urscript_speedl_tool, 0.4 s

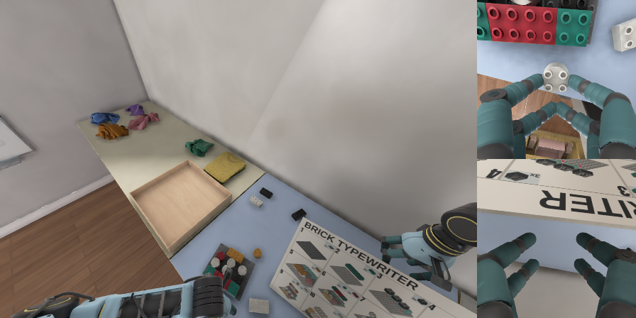R 440 516 149, 0 100 0, -87 0 48, 46, tips 19 -31 131, 19 31 131, -19 31 131, -19 -31 131. L -64 684 67, 1 100 0, 89 -1 -45, 24, tips 18 19 130, 19 -21 131, -19 -5 126, -19 5 126. Base. Camera 737, 0 67 74, 100 0 0

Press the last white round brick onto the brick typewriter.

speedl(in_tool([0.000, 0.000, 0.000, 0.00, 0.00, 0.00]), a=5) # right
rq_move(150) # right
set_thumb([0.000, 0.000, 0.000]) # right
set_index([0.000, 0.000, 0.000]) # right
set_middle([0.000, 0.000, 0.000]) # right
set_ring([0.000, 0.000, 0.000]) # right
speedl(in_tool([0.006, 0.000, -0.032, -0.02, 0.00, 0.74]), a=5) # left
rq_move(234) # left
set_thumb([0.000, 0.000, 0.000]) # left
set_index([0.000, 0.000, 0.000]) # left
set_middle([0.000, 0.000, 0.000]) # left
set_ring([0.000, 0.000, 0.000]) # left
set_base([0.000, 0.000, 0.000])
